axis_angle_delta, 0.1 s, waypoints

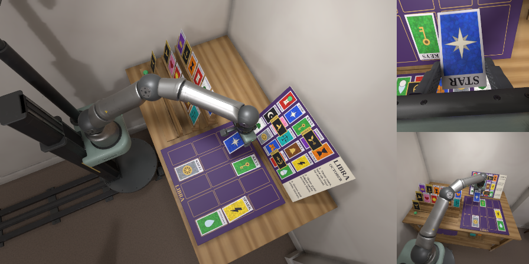R 620 -350 949, 11 0 -99, 1 100 0, 67. Camera 301 -595 1860, 16 35 -92, 91 -41 0

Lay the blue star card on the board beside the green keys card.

position: 0.2 -0.5 -2.6; rotation: -0.13 0.99 -0.07 1.3; gripper: 6.5
